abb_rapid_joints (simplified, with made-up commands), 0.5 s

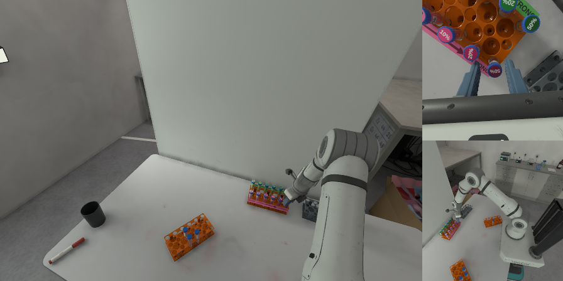R joints 15 52 97 19 25 -66, 642 -119 95, 16 10 -98, 56 -83 1, 36. Torso joints 574. Base. Camera 11 165 872, 81 14 -57, 18 -98 0
MoveAbsJ [14.5,52.0,96.6,19.2,24.9,-65.8], v10, fine, tool0;
g_MoveTo 36.3;
Set_torso [573.6];
Set_base [0.0,0.0,0.0];

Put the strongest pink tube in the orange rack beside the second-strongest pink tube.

MoveAbsJ [14.6,50.0,97.0,18.2,26.4,-64.7], v40, fine, tool0;
